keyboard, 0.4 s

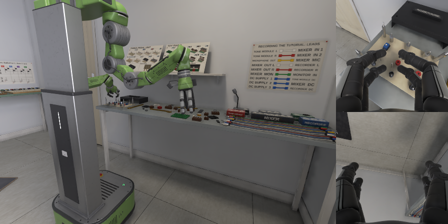R 105 165 741, 18 98 -9, 24 5 97, 126, tips 18 -74 147, 18 74 147, -18 74 147, -18 -74 147. L -512 216 1498, -5 61 79, 100 0 6, 23, tips 19 20 147, 18 -19 146, -18 -19 146, -18 20 146. Base. Camera 1107, 1 24 97, 100 -2 0

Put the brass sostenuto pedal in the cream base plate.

L> a1 r10 w1 thumb 0 1 0 index 0 -1 1 ring 0 2 0
